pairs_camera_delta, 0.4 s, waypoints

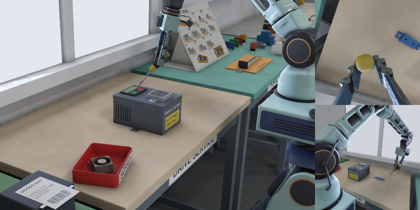R 9 -185 1752, -23 92 31, 25 36 -90, 31. Base. Camera 593, 3 -93 -36

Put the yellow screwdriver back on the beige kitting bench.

position x=+41 y=+54 z=+32 rotation rx=+0.0 ry=+0.2 rz=-0.6 grip=-9 | base forward=+0 left=+0 turn_left=+0.0
